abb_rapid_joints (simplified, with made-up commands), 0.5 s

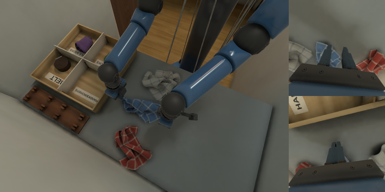R joints 1 11 72 0 -83 -91, 500 -224 50, 0 0 -100, -100 0 0, 2. L joints -23 18 68 0 -86 -61, 504 38 79, -1 0 -100, 99 10 -1, 32. Torso joints 791. Base. Camera 665 47 731, -31 -22 -93, -49 87 -4
T_ROB_R: MoveAbsJ [1.2,11.3,72.1,0.2,-83.2,-91.0], v10, fine, tool0;
T_ROB_R: g_MoveTo 1.8;
T_ROB_L: MoveAbsJ [-22.8,17.9,68.1,-0.1,-86.4,-61.3], v10, fine, tool0;
T_ROB_L: g_MoveTo 32.0;
Set_torso [791.3];
Set_base [0.0,0.0,0.0];

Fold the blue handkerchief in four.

T_ROB_R: g_MoveTo 4.3;
T_ROB_L: MoveAbsJ [-25.5,21.1,60.9,0.0,-82.0,-74.0], v80, fine, tool0;
Set_base [0.0,0.1,0.0];
